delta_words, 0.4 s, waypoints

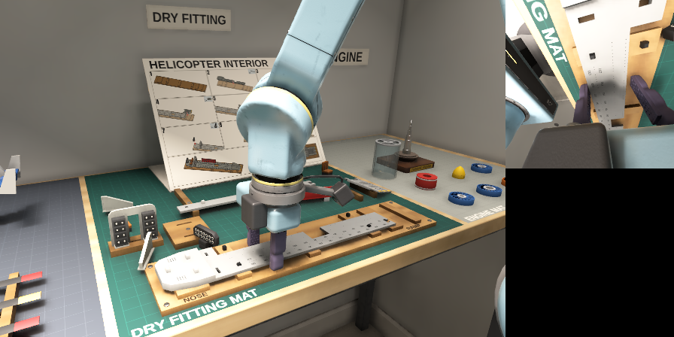R 31 266 407, -1 100 0, -47 0 88, 54. Camera 287, 0 32 95, 100 -1 0

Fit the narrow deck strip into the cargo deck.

R right 1 up 6 near 2
